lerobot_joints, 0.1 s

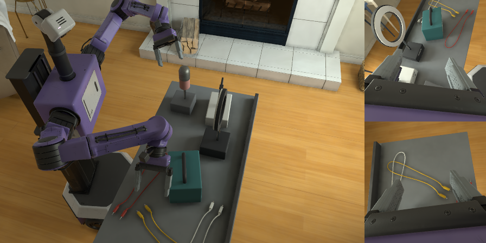R joints 153 49 31 99 39 135 71, 474 -463 229, -8 -67 -74, -99 13 0, 94. L joints 141 56 69 106 -19 -62 139, 486 89 354, 28 -77 -57, -91 -2 -41, 88. Torso joints 607. Base. Camera 637 -941 1140, -7 65 -75, 100 8 -2
{"right_j1.pos": 153.1, "right_j2.pos": 49.2, "right_j3.pos": 31.2, "right_j4.pos": 99.3, "right_j5.pos": 39.0, "right_j6.pos": 135.3, "right_j7.pos": 71.2, "right_grip.pos": 100, "left_j1.pos": 140.7, "left_j2.pos": 56.4, "left_j3.pos": 68.7, "left_j4.pos": 105.7, "left_j5.pos": -18.8, "left_j6.pos": -62.1, "left_j7.pos": 139.4, "left_grip.pos": 94, "t1.pos": 607.0, "forward.pos": 0.0, "left.pos": 0.0, "turn_left.pos": 0.0}

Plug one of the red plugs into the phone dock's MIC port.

{"right_j1.pos": 151.7, "right_j2.pos": 53.0, "right_j3.pos": 31.0, "right_j4.pos": 107.5, "right_j5.pos": 37.6, "right_j6.pos": 137.5, "right_j7.pos": 80.2, "right_grip.pos": 100, "left_j1.pos": 137.1, "left_j2.pos": 65.2, "left_j3.pos": 68.3, "left_j4.pos": 111.8, "left_j5.pos": -19.3, "left_j6.pos": -52.7, "left_j7.pos": 134.3, "left_grip.pos": 94, "t1.pos": 606.9, "forward.pos": 0.0, "left.pos": 0.0, "turn_left.pos": 0.0}
